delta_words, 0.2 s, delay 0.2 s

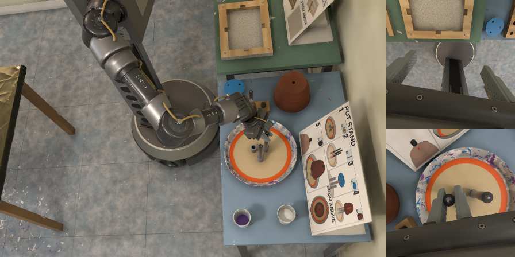R 65 1397 572, 44 88 -19, -40 0 -92, 15. L -70 1135 1090, 0 100 0, -21 0 -98, 110. Camera 1549, -14 90 40, 99 16 0

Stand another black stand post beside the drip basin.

R left 1 down 11 tipaway 0 close 15 L right 0
